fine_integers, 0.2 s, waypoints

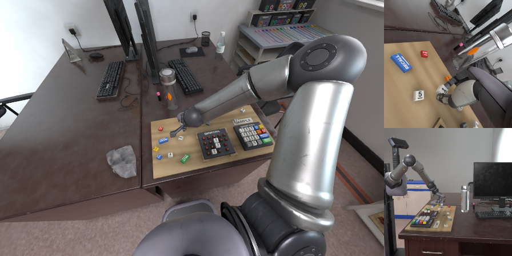R 471 -53 74, -1 1 -100, 98 22 -1, 7, tips 13 27 105, 12 55 106, 5 38 54, -9 35 49. Base. Camera 121 -18 572, 56 -13 -82, -22 -97 0
47126,-5288,7377,-19581,-24435,19,662,1282,2693,10484,1248,5475,10551,530,3755,5387,-856,3503,4858,0,0,0

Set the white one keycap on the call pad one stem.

44432,-7612,7428,-24702,-19418,37,0,1373,3649,10204,1353,4544,10328,528,3757,5378,-854,3506,4849,1,26,-1
